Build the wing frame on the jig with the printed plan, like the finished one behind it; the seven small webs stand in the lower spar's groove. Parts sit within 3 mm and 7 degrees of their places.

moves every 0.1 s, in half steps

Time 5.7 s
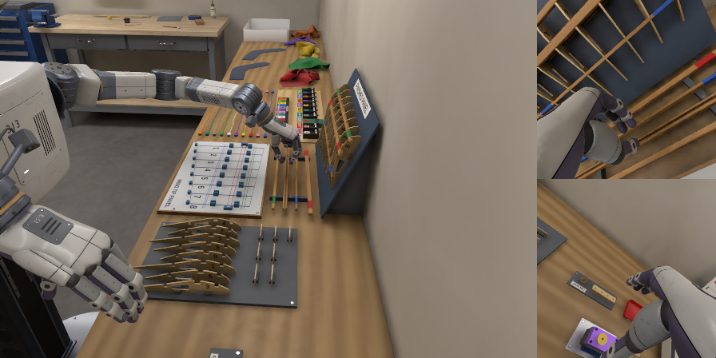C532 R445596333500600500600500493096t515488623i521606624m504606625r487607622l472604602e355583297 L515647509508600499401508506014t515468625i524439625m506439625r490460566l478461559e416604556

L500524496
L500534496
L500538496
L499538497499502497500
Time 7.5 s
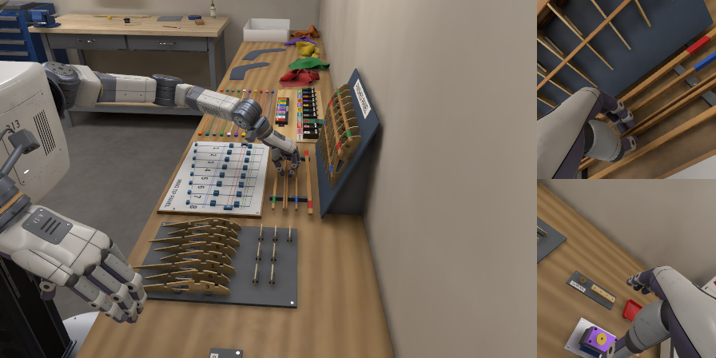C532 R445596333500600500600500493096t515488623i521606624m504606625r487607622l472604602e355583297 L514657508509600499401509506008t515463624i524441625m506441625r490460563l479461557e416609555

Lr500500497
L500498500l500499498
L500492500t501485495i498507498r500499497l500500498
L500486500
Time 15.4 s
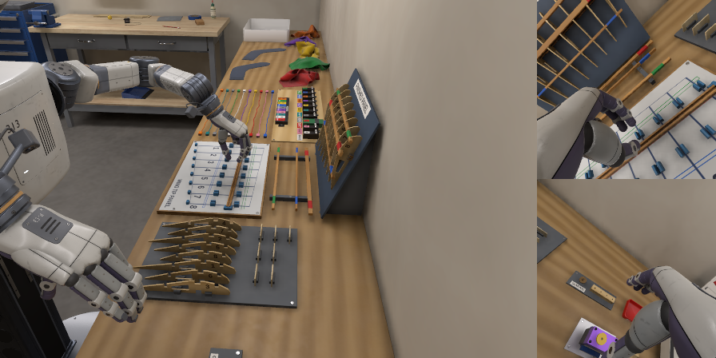C532 R445596333500600499600500493096t515488623i521606624m504606625r487607622l472604602e355583297 L475640500500600499403501522019t515470625i524437626m506436625r490460564l478461559e398598570

L491500404498536499500
L490500401498538499500
L489500403498538499500
L489500403498538499500
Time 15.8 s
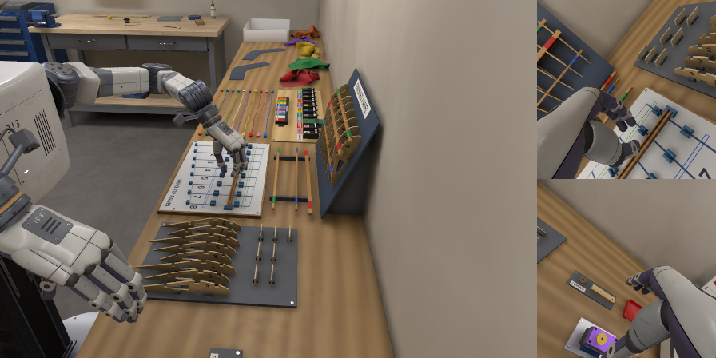C532 R445596333500600499600500493096t515488623i521606624m504606625r487607622l472604602e355583297 L473640479501600498412501548019t515470625i524437626m506436625r490460566l478461559e409602563

L490500401498538499500
L489500403498538499500
L489500403498538499500e554510445
L489500403498538499500e553506441
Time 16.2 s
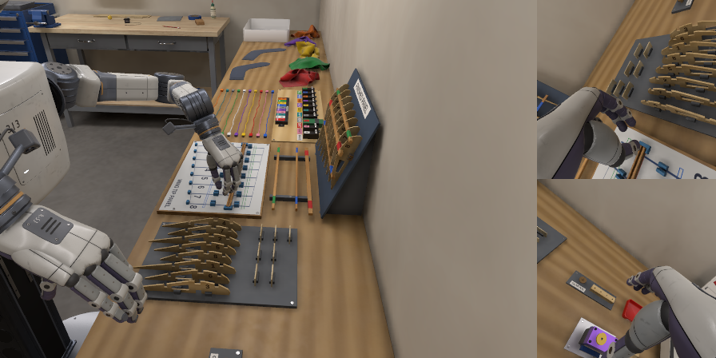C532 R445596333500600499600500493096t515488623i521606624m504606625r487607622l472604602e355583297 L471640458500600497429502571019t515470625i524437626m506436625r490460566l478461559e421606552

L489500403498536499500
L489500403498536499500
L491500404498538499500
L490500401498538499500
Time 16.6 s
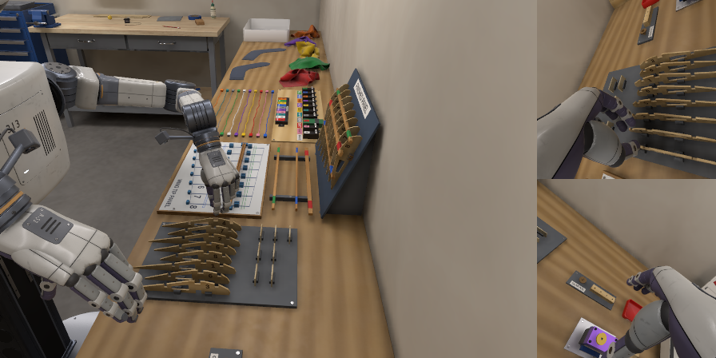C532 R445596333500600499600500493096t515488623i521606624m504606625r487607622l472604602e355583297 L468640437500600496452503587019t515470625i524437626m506436625r490460566l478461559e431608537

L489500403498538499500
L489498403499538497500
L489498403499538497500
L488500400498538499500
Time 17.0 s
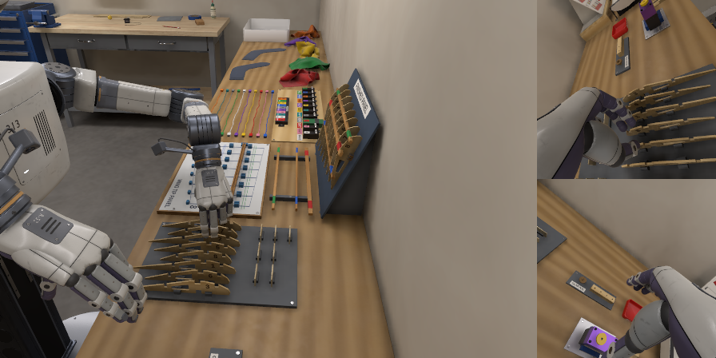C532 R445596333500600499600500493096t515488623i521606624m504606625r487607622l472604602e355583297 L466640416500600496478504598019t515470625i524437626m506436625r490460566l478461559e439609519

L489500403498536499500e523494407
L490502405498532499500e516494406
L492506413498524499500e509498414
L493522433498516499500
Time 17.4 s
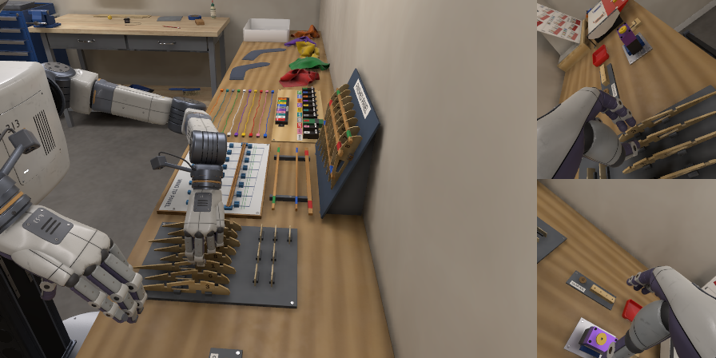C532 R445596333500600499600500493096t515488623i521606624m504606625r487607622l472604602e355582297 L465641398499600496500504600019t515470625i524437626m506436625r490460566l478461559e443608499

L495536458498510499500
L499538482
L500528496
L500514500
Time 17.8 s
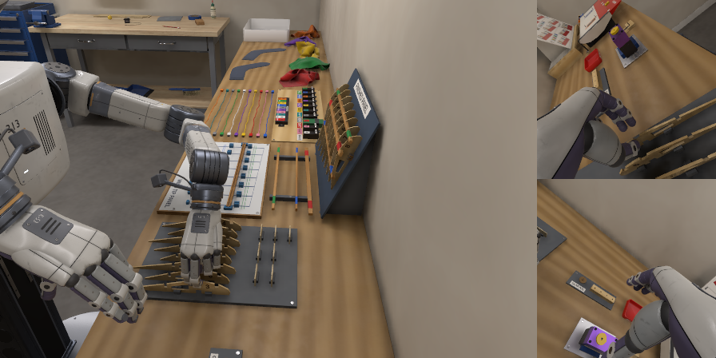C532 R445596333500600499600500493096t515488623i521606624m504606625r487607622l472604602e355582297 L464648390499600495506505600019t515470625i524437626m506436625r490460566l478461559e442611493

hold
L500500500
hold
Lt500495500i500504500m500504500
L499504502t500495499i500503499m500502499
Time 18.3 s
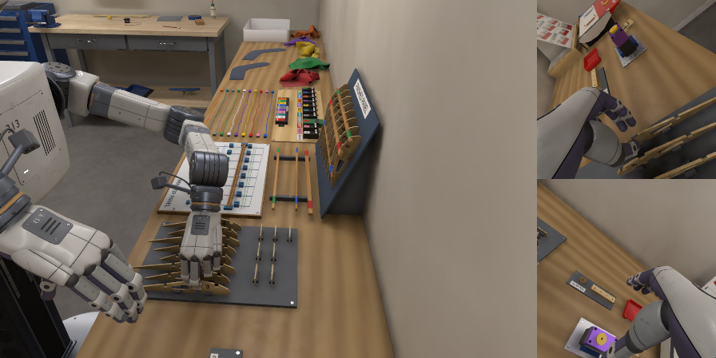C532 R445596333500600500600500493096t515488623i521606624m504606625r487607622l472604602e355582297 L464648390499600495506505600017t515469625i524438626m506437625r490460566l478461559e442612493

L498510504t500496500i500503500m500504500
L499520502501502498500t500496498i500503499m500502499
L500524500t499500500i500501500m500502500
L500522500t500501500
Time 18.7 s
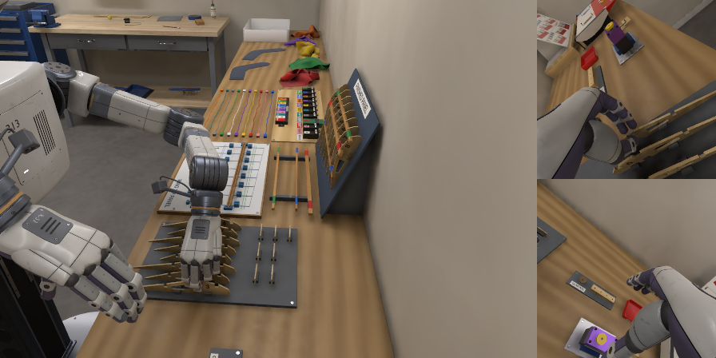C532 R445596333500600500600500493096t515488623i521606624m504606625r487607622l472604602e355582297 L464652390500600495507505600008t515464623i524442625m506441625r490460566l478461559e441613493

L500516500m500500501
hold
hold
hold
Lt500496500i500504500m500505499
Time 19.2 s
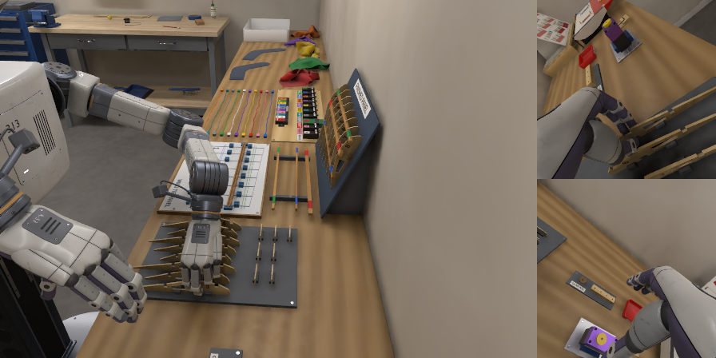C532 R445596333500600500600500493096t515488623i521606624m504606625r487607622l472604602e355582297 L463654390500600495507505600010t515466624i524441625m506441626r490460566l478461559e441614493

Lm500505499
Lt500496500i500504500m500505500
Lt500496500i500505500m500504500
Lm500504500
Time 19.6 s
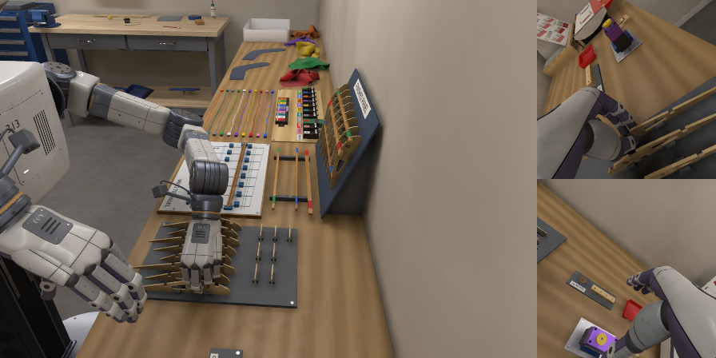C532 R445596333500600500600500493096t515488623i521606624m504606625r487607622l472604602e355582297 L464654390500600495507505600002t515462624i524445625m506446625r490460566l478461559e441614493

Lt500498499i500501499m500501499
Lt501492497i499502498m500503498r500500499l501499499
Lt501487495i498504498m499505497r500500497l501499497
Lt501487495i498505498
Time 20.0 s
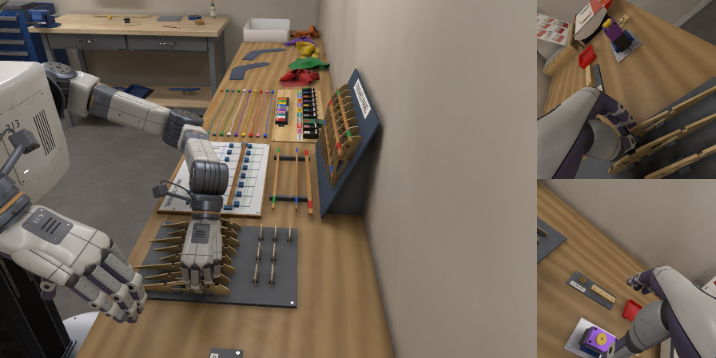C532 R445596333500600500600500493096t515488623i521606624m504606625r487607622l472604602e355582297 L464654390500600495507505600000t515461624i524446625m506447625r490460564l479461558e441614493

Li499506498m499506497r500500497l501500497
Lr500500497
L500498500l500500498
L500492500r500500497l500500498
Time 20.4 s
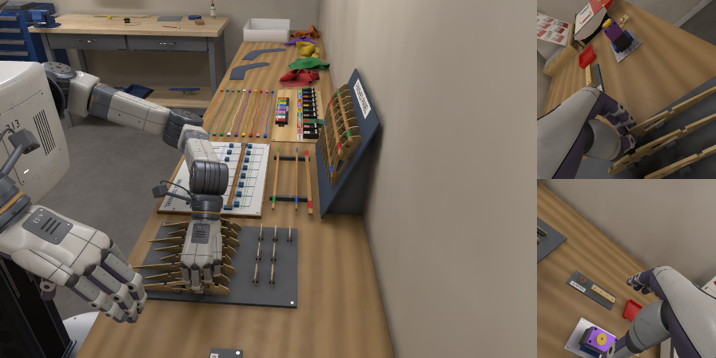C532 R445596333500600500600500493096t515488623i521606624m504606625r487607622l472604602e355582297 L463654390500600495507505600000t515460623i524447625m506447625r490460561l479460555e441614493

L500484500
L499470502r500499497l500499498
L499450502
L501442507
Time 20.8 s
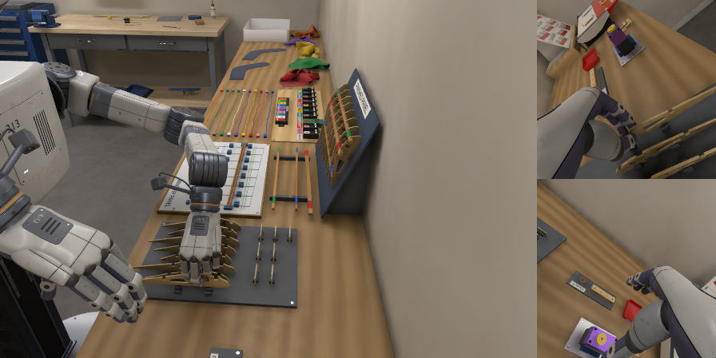C532 R445596333500600500600500493096t515488623i521606624m504606625r487607622l472604602e355582297 L463647391500600495507505600000t515460623i524447625m506447625r491459558l479460552e442611493

L502448519r499499499l500499499e509470519
L505466542
L508482570
L509496590r500499499l500499499
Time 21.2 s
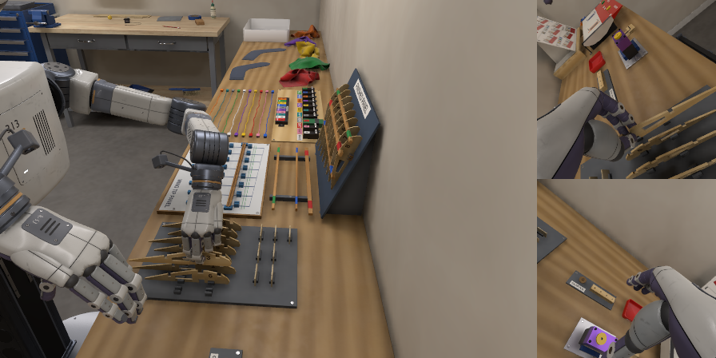C532 R445596332500600500600500493096t515488623i521606624m504606625r487607622l472604602e355582297 L464639399500600495507505600000t515460623i524447625m506447625r490458557l478459552e443608501

L510500603
L510502608
L511502611e475500594
L510500608e470496590
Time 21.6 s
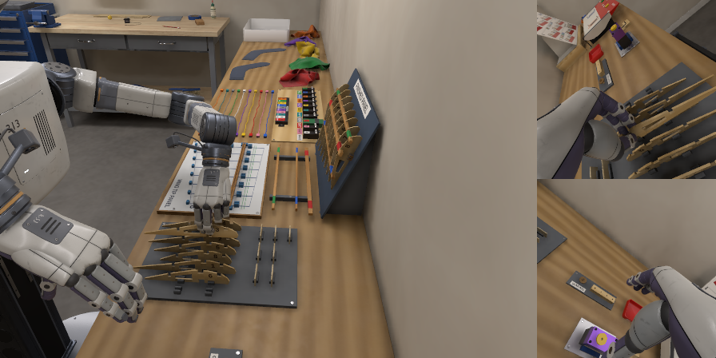C532 R445596333500600500600500493096t515488623i521606624m504606625r487607622l472604602e355583297 L466640422500600495507505600000t515460623i524447625m506447625r490458556l478458551e438609521

L511500611e465496587
L511500611
L513500611
L511502611
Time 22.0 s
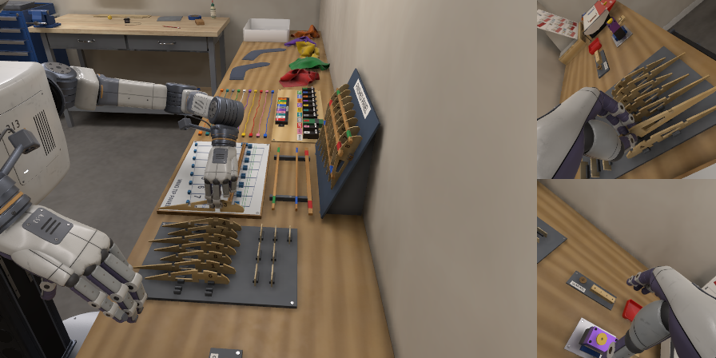C532 R445596333500600500600500493096t515488623i521606624m504606625r487607622l472604602e355583297 L469639445500600495507505600000t515460623i524447625m506447625r490458556l478458551e430609539

L511502611
L512500609
L512500609e455486556
L512500609e454482554
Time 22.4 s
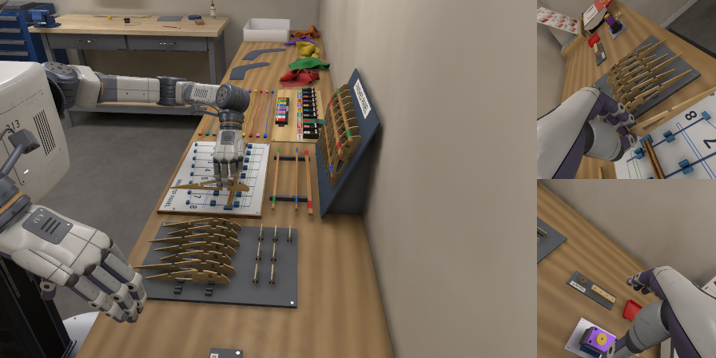C532 R445596333500600500600500493096t515488623i521606624m504606625r487607622l472604602e355583297 L471640469500600495507505600000t515460623i524447625m506447625r490458556l478458551e420607552

L512500609e457482546
L511500611
L511502611
L511502611
